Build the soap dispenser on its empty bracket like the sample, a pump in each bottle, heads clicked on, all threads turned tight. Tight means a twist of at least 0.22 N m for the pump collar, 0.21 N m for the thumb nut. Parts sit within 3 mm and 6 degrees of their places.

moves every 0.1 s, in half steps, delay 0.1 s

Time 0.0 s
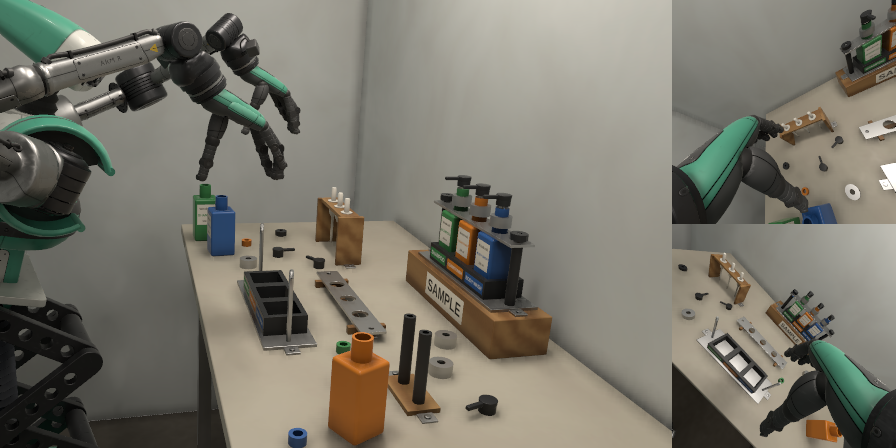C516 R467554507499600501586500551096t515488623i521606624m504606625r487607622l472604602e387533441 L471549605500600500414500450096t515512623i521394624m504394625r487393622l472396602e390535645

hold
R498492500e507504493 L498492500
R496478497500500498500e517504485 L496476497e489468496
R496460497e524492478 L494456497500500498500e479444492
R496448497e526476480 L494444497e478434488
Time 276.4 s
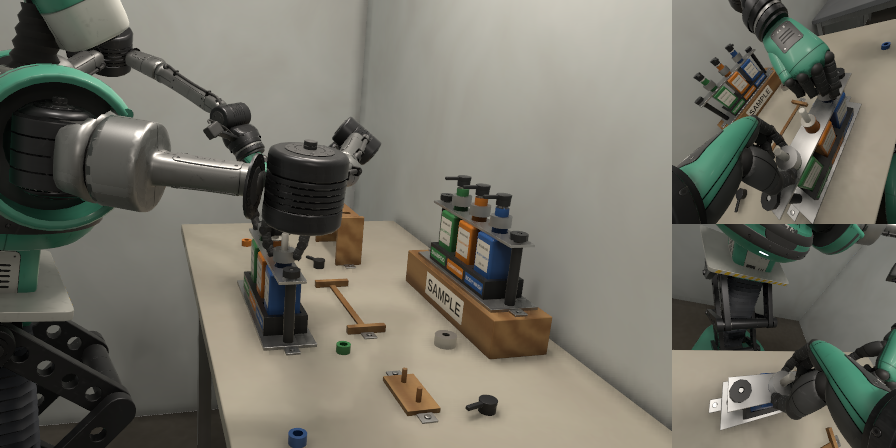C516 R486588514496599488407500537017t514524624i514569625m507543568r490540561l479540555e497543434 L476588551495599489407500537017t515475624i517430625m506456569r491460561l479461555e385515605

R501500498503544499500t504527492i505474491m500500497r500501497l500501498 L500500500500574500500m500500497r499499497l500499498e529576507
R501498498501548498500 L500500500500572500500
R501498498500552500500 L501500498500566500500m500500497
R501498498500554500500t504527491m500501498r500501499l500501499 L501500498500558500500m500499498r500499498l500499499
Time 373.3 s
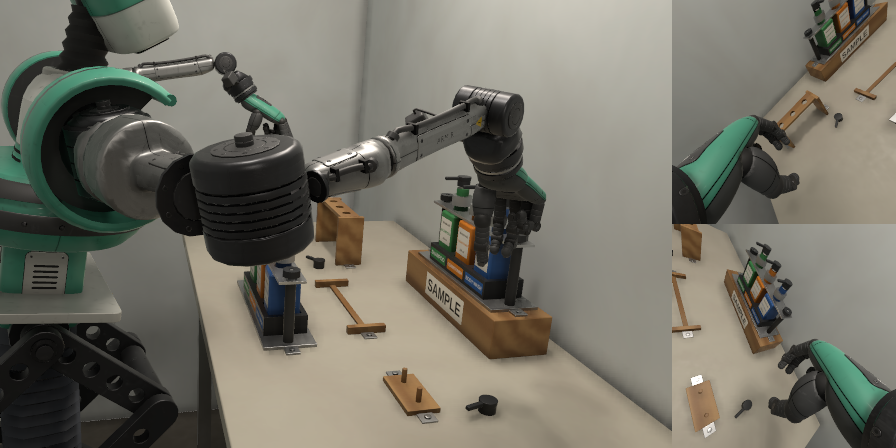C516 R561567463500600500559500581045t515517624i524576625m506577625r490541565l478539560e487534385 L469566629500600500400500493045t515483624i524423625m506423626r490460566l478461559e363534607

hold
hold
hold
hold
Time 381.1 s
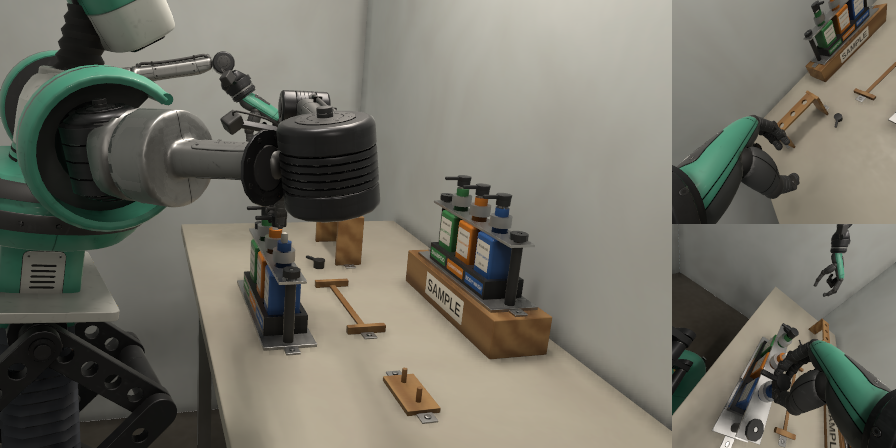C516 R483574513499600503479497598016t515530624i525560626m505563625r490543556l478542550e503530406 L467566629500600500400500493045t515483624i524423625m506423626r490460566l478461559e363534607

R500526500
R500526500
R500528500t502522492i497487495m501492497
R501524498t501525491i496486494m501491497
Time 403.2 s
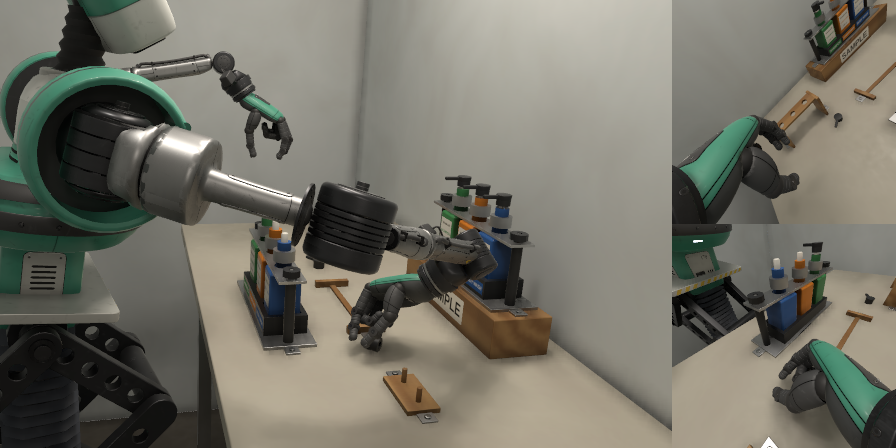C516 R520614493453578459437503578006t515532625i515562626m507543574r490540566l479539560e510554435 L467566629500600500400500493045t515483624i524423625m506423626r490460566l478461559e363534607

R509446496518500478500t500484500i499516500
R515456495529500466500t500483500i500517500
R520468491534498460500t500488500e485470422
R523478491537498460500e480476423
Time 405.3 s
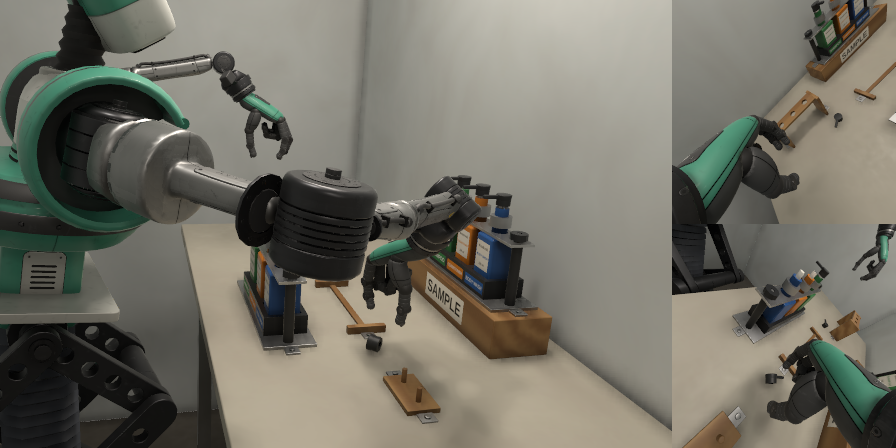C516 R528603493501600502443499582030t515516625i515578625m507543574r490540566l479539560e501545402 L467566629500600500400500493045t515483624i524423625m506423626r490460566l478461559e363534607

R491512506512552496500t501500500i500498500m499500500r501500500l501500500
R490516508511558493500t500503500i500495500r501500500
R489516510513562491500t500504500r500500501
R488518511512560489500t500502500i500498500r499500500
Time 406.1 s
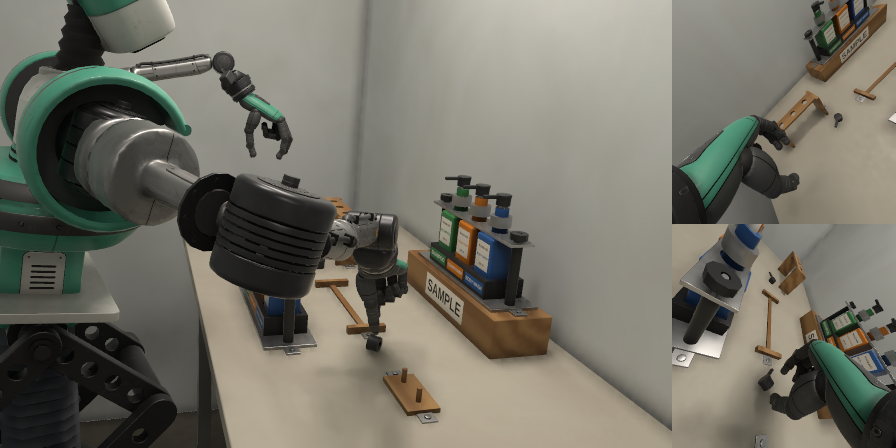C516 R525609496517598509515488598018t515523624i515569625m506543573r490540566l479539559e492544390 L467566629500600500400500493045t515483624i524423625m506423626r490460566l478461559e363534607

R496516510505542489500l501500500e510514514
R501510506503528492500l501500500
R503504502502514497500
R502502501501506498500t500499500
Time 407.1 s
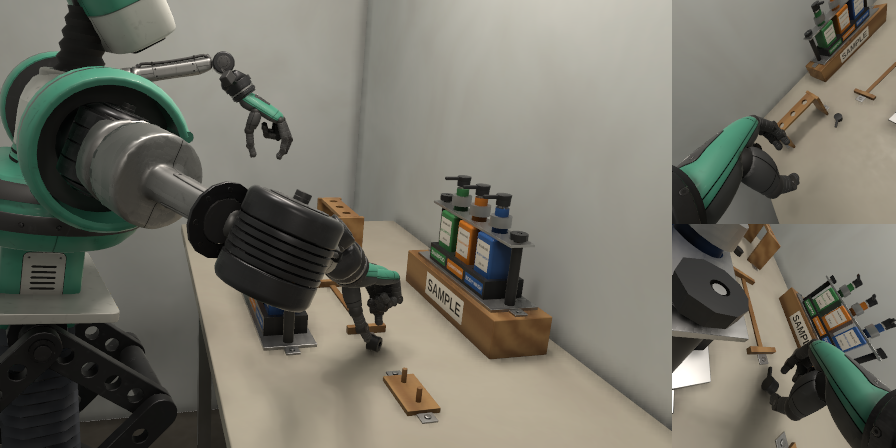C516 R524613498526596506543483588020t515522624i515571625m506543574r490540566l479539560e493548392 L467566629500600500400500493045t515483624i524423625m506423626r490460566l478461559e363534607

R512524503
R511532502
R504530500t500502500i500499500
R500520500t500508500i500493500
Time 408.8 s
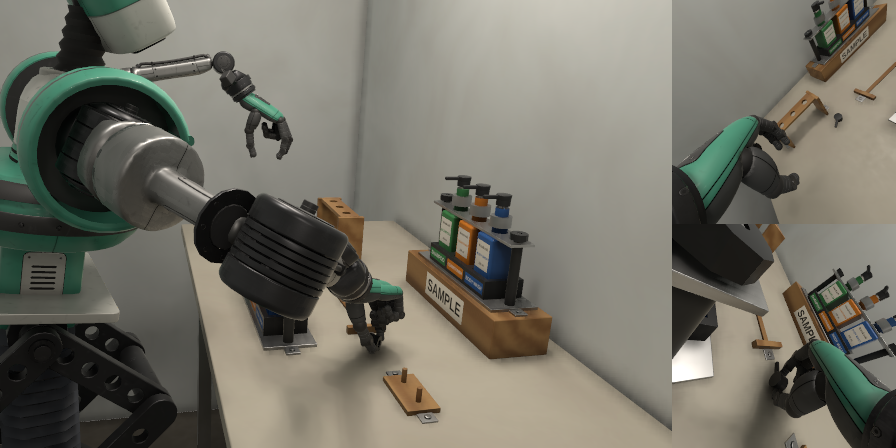C516 R526619498526596506543483588010t515529623i516565624m506543569r490541561l478540555e494550393 L467566629500600500400500493045t515483624i524423625m506423626r490460566l478461559e363534607

R500484500
R499490497501494506500r500501499
R497496493503486511500
R494500487504478517500
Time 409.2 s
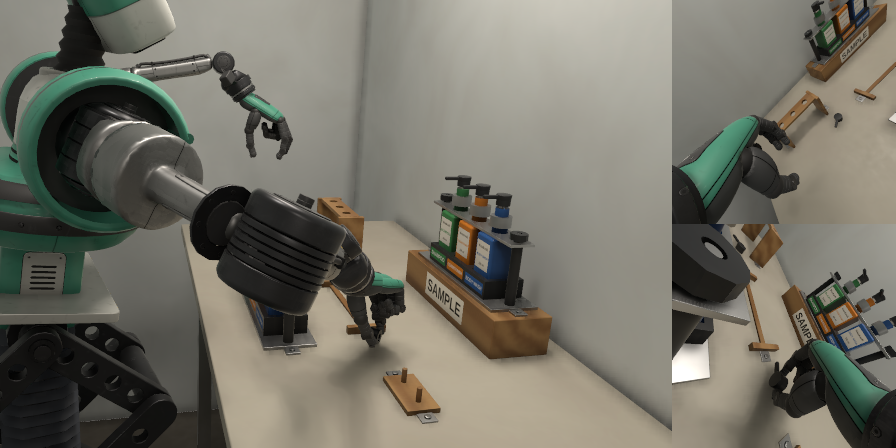C516 R526616498523597507541483590010t515529623i516565624m506543569r490541561l478540555e494549392 L467566629500600500400500493045t515483624i524423625m506423626r490460566l478461559e363534607

R493502484503470521500
R493500484504468524500
R496500483502470523500
R495500485502470523500
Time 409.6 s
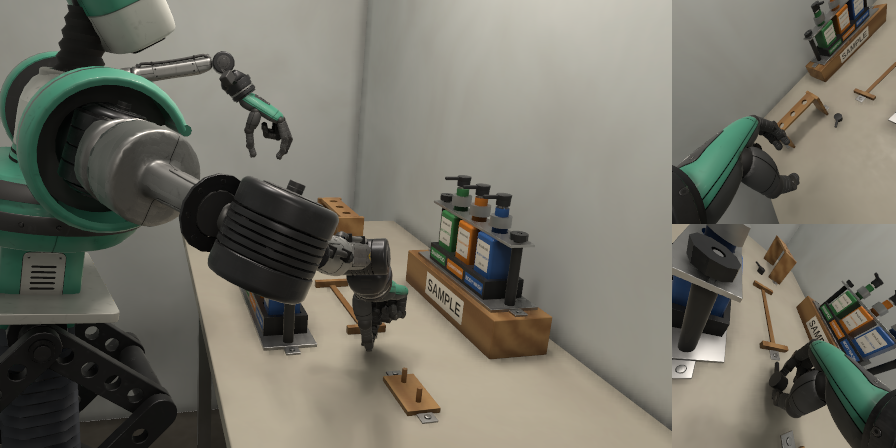C516 R524617495506599513524486596010t515529623i516565624m506543569r490542561l478540555e492545390 L467566629500600500400500493045t515483624i524423625m506423626r490460566l478461559e363534607

R492502486500464526500
R491502485497456531500
R487502483494450536500
R486500484493448538500
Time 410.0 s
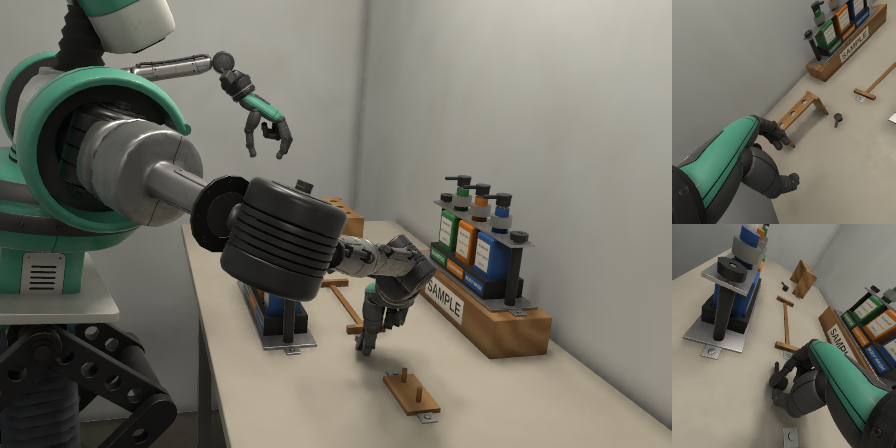C516 R522617492483598510499489599010t515529623i516565624m506543569r490542561l478540555e494546392 L467566629500600500400500493045t515483624i524423625m506423626r490460566l478461559e363534607

R486500484488448537500
R486502484483448534500
R485504483479448534500
R484504485475448532500
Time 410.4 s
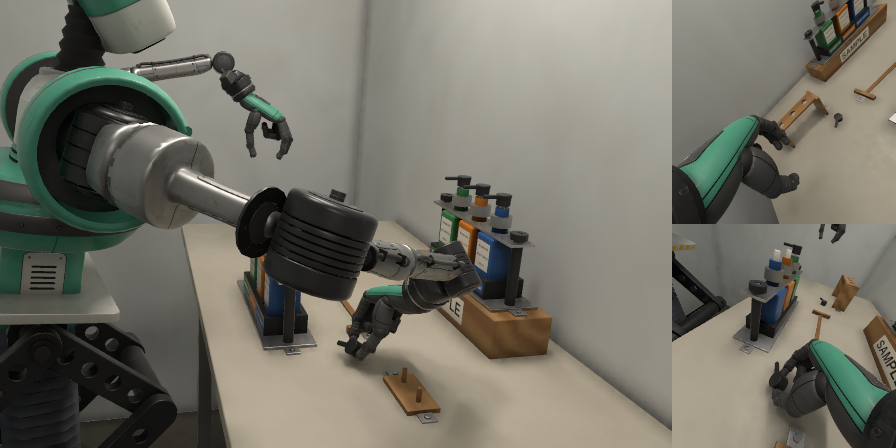C516 R518617487458590491464493593010t515529623i516565624m506543569r490542561l478540555e502550405 L467566629500600500400500493045t515483624i524423625m506423626r490460566l478461559e363534607

R484504485473448528500
R484504488474452522500
R488502490478460517500e517504574
R491502492482472510500e511498554
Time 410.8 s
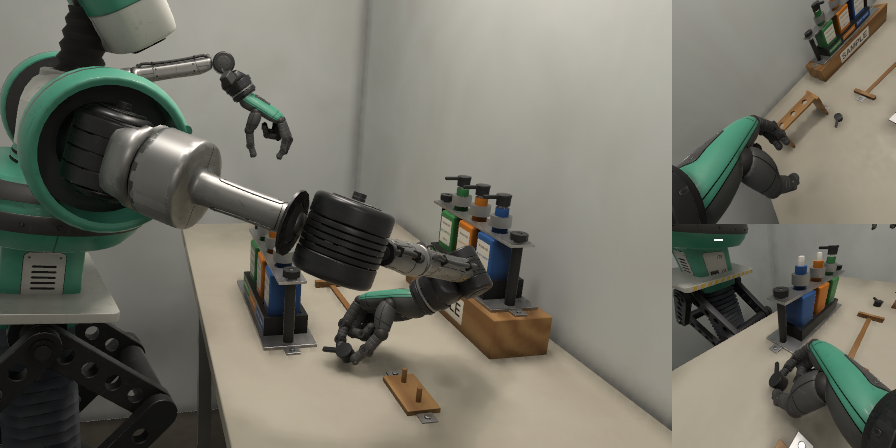C516 R515617483451577460434497575010t515529623i516565624m506543569r490542561l478540555e508554423 L467566629500600500400500493045t515483624i524423625m506423626r490460566l478461559e363534607

R494502494487484506500
hold
R498500499
Rt500501500
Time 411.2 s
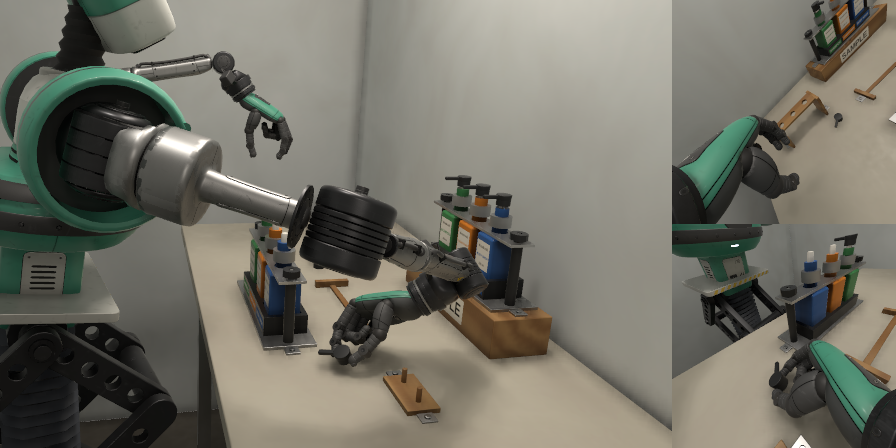C516 R514617482452572449427500568010t515529623i516565624m506543569r490542561l478540555e510555431 L467566629500600500400500493045t515483624i524423625m506423626r490460566l478461559e363534607

hold
hold
R500506500
R500512500t500502500
R498514499
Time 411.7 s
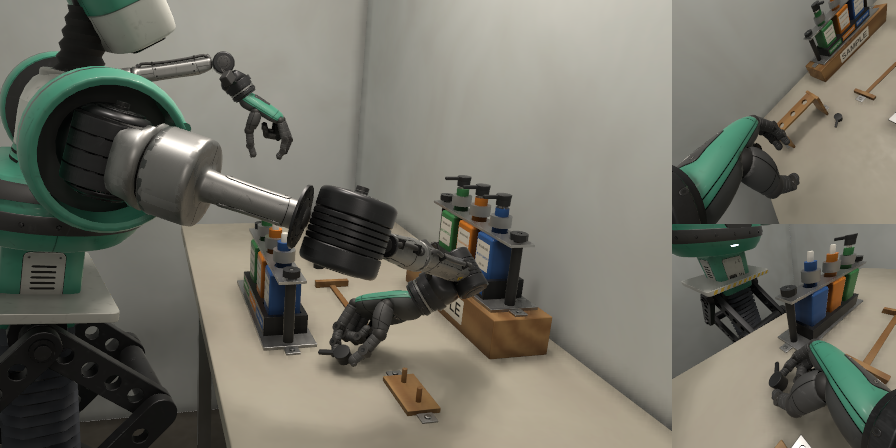C516 R514618482452572449427500568010t515529624i516565624m506543569r490542561l478540555e510555432 L467566629500600500400500493045t515483624i524423625m506423626r490460566l478461559e363534607

R500512500
R502508501i500498500
R501504503
R501502503
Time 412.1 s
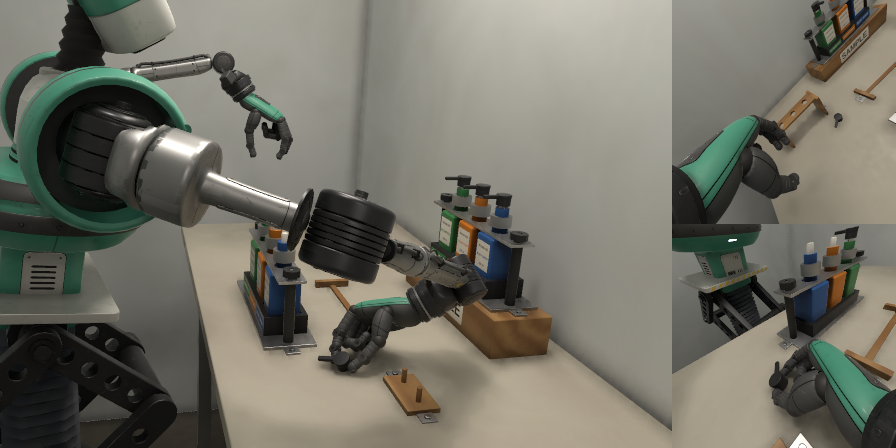C516 R514620482452572449427500569010t515529624i516565625m506543569r490542561l478540555e510556432 L467566629500600500400500493045t515483624i524423625m506423626r490460566l478461559e363534607

R501502503t500502500i500497500
hold
Ri500498500
Rt500501500i500500499
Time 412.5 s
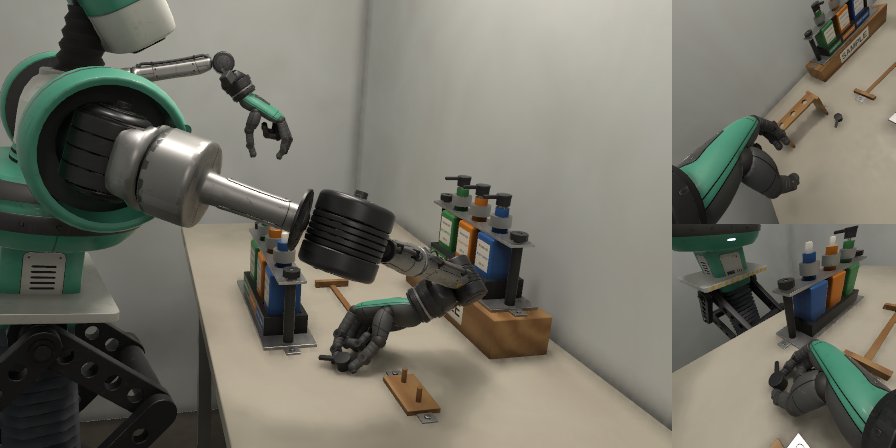C516 R514621483452572449427500568010t516529624i516564625m506543569r490542561l478540555e510556433 L467566629500600500400500493045t515483624i524423625m506423626r490460566l478461559e363534607

R500502500500498500500t500500499i500501500
Rt500499500i500502500
R500500500500500500500t499500500i500501500
Rt499499500
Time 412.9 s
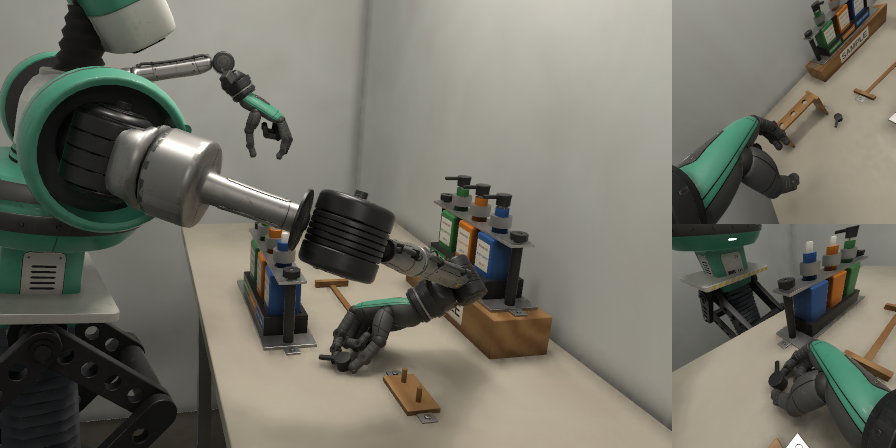C516 R514621483453572449427500568010t516528624i516565625m506543569r490542561l478540555e510556434 L467566629500600500400500493045t515483624i524423625m506423626r490460566l478461559e363534607

R499498497t499496500i499505500
Rt499487500i499512500m500500502r500500502l500500502
Rt499484500i499513500l500499502
Rt500490500i500510500m500500502l501499503
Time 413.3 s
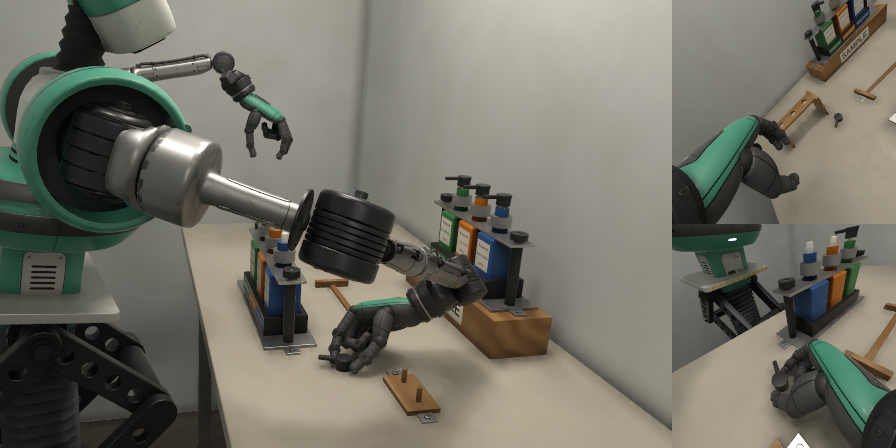C516 R514621482453572449427500568018t515524624i515570625m506543569r490542561l478540555e510556433 L467566629500600500400500493045t515483624i524423625m506423626r490460566l478461559e363534607

R502496501i500507500m500500504r500500502
R506486506i500503500r500500502
R510476511i500500501r500500502l500500502
R510470514
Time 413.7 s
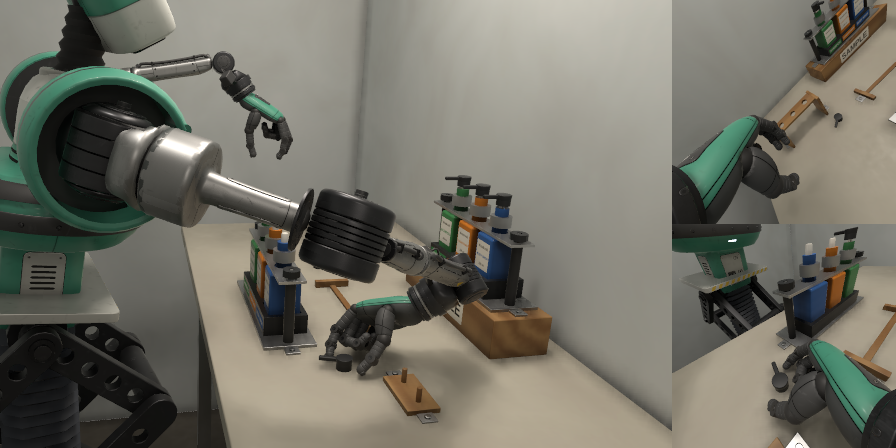C516 R515619483453572449427500568033t515514624i515581625m506543574r490541564l479539558e510555434 L467566629500600500400500493045t515483624i524423625m506423626r490460566l478461559e363534607

R511470512501500498500t500497500i500501500r500499501l500500501
R506476506506504494500t500491500i500508500r500499501
R499484497512512489500t500491500i500509500
R495484490521522478500e491472414
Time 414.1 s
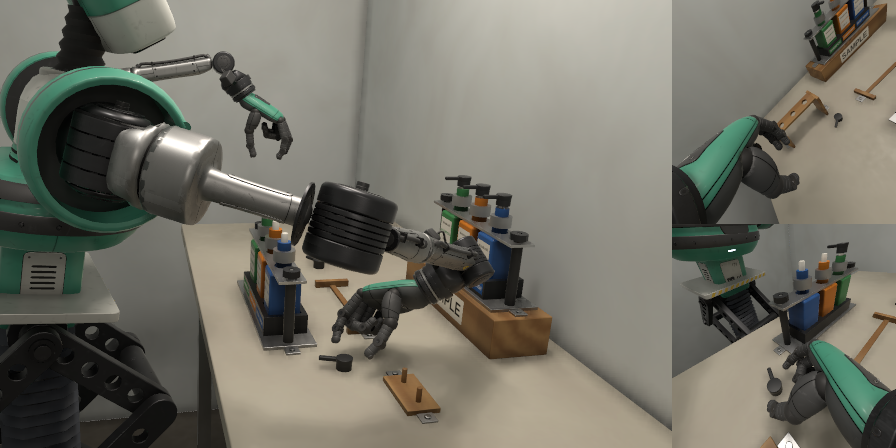C516 R517614485454574451427500569037t515511624i515583625m506543574r490541565l479539560e510554433 L467566629500600500400500493045t515483624i524423625m506423626r490460566l478461559e363534607

R492478486529530466500e475460378
R490472482536538454500
R486470482537544445500
R485468483531542446500
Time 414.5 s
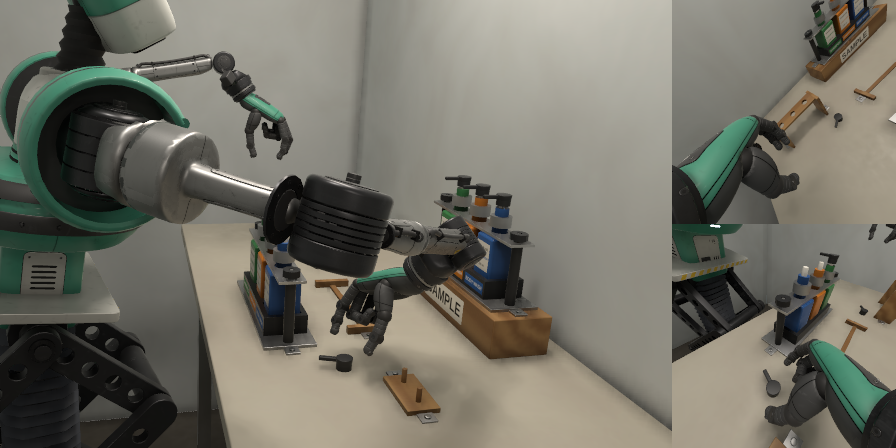C516 R516611484466591475443501582046t515505624i515589626m506543574r490541566l479539560e505547410 L467566629500600500400500493045t515483624i524423625m506423626r490460566l478461559e363534607

R485472486525536452500
R490480494517526466500
R492488497511516479500
hold
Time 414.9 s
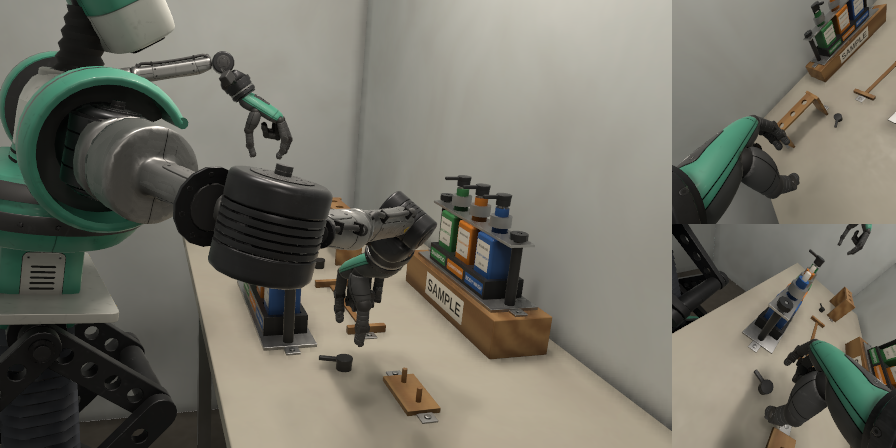C516 R514605482497600499469500595046t515505624i515589626m506543574r490541566l479539560e489541386 L467566629501600500400501493045t515483624i524423625m506423626r490460566l478461559e363534607

R500500500502502497500
hold
hold
hold
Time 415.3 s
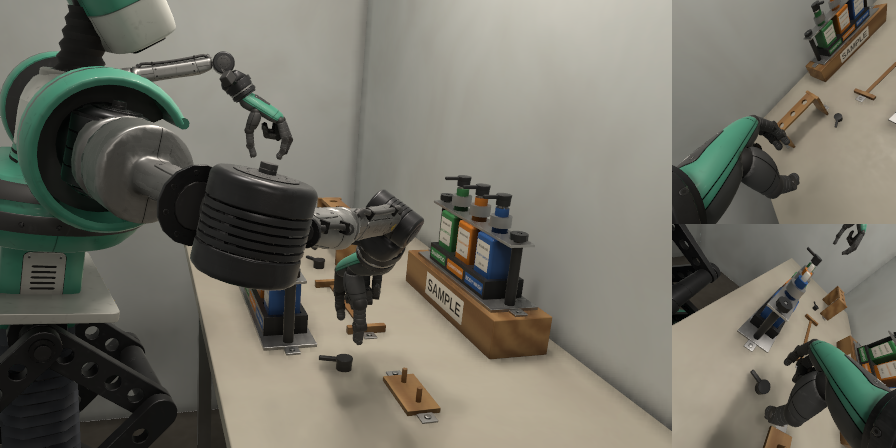C516 R514605482500600501471499596046t515505624i515589626m506543574r490541566l479539560e488541386 L467566629500600500400500493045t515483624i524423625m506423626r490460566l478461559e363534607

Rt500498500i501502500m500500504
Rt500493501i504508500m499504522
Rt500487500i506512500m498526543
Rt500486499i506511499m500549544
Ri505508498m501550528
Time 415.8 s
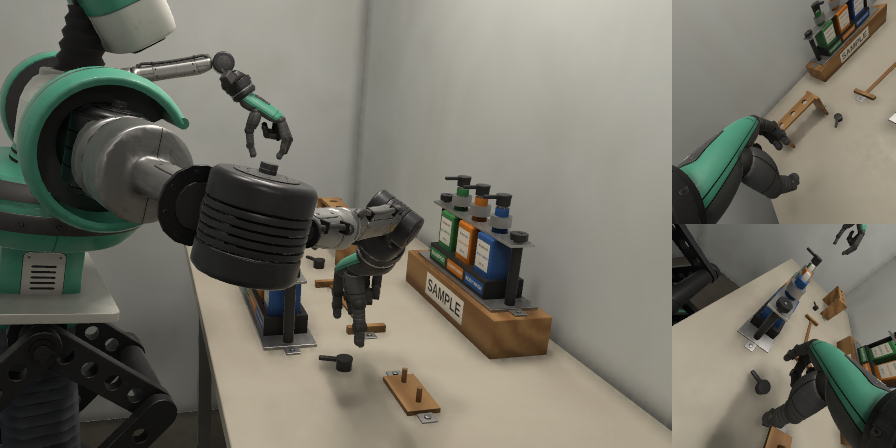C516 R514605482500600501471499596068t515495625i520600626m505555608r490541566l479539560e488541386 L467566629500600500400500493045t515483624i524423625m506423626r490460566l478461559e363534607

Rm502540509
Rm501521501
hold
hold
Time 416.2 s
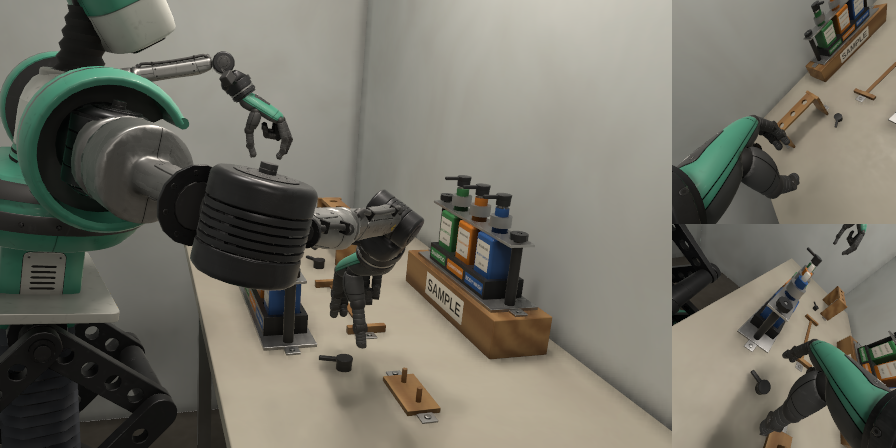C516 R514605482500600501471499596096t515488623i523601626m506605626r490541566l479539560e488541386 L467566629500600500400500493045t515483624i524423625m506423626r490460566l478461559e363534607

R498500499500508500500t500507502i501500500m500498500
R498502499499518502500t500512502i501495500m500492500
R497514498499528502500t500515501i500491500m500489500
R497524498500536500500i500494499m500489500
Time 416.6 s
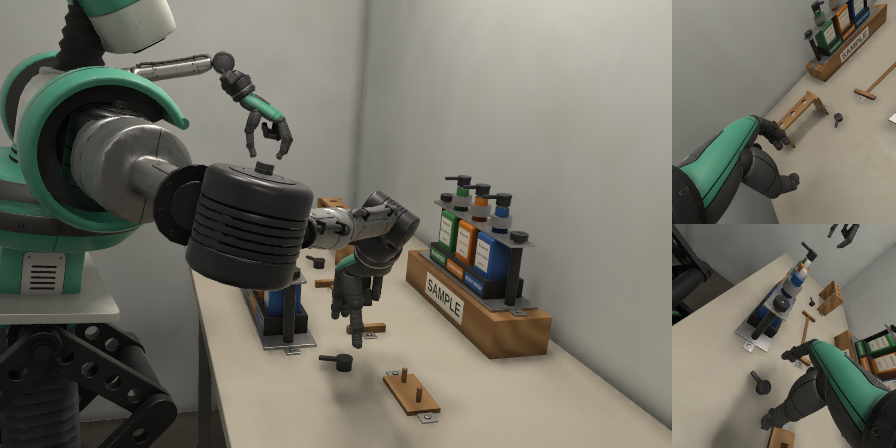C516 R514605482500600500479500598086t515497625i524596627m506601626r490541566l479539560e487541385 L467566629500600500400500493045t515483624i524423625m506423626r490460566l478461559e363534607

R496526500500528500500t500508499m500489500
R497524501500514500500t499510500i500495499m500488500
R500516500t500513500i500491500m500488500
R500506500501502498500t500512500i500490500m500488500
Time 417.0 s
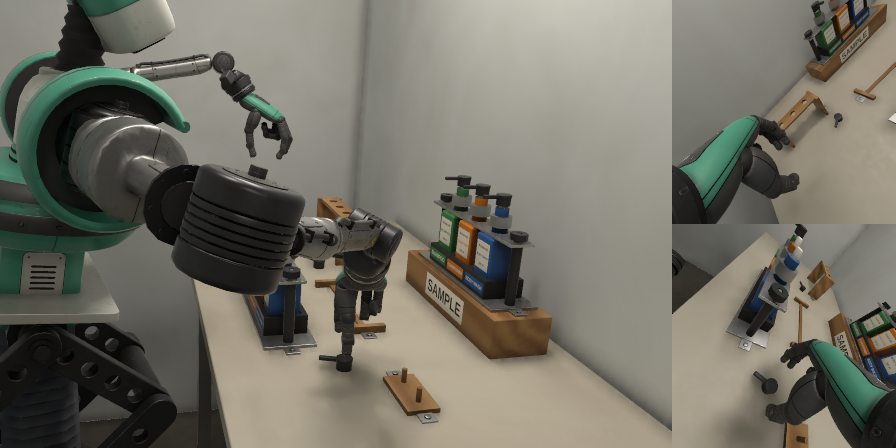C516 R513611482499600500496500600063t515509625i523589626m506586626r490541566l479539560e485541383 L467566629500600500400500493045t515483624i524423625m506423626r490460566l478461559e363534607

R500500500i500490500m500493500
Rt500502500i500491500m500494500
Rt500501500i500495500
Ri500499499
